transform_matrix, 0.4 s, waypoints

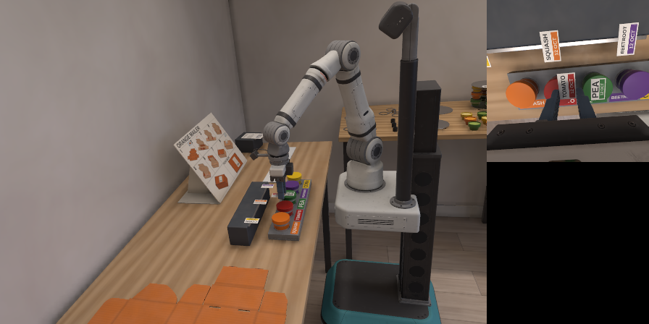R 334 332 102, 1 0 -100, 2 -100 0, 28. Base. Camera 47 1439 730, 32 -86 -39, -95 -29 -13
matrix: 1.000 0.023 0.008 0.334 0.023 -1.000 -0.002 0.332 0.008 0.002 -1.000 0.102; gripper: 0.028
base: 0.000 0.000 0.000

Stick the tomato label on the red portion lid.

matrix: 1.000 0.014 0.008 0.311 0.014 -1.000 -0.003 0.350 0.008 0.004 -1.000 0.086; gripper: 0.024
base: 0.000 0.000 -0.001
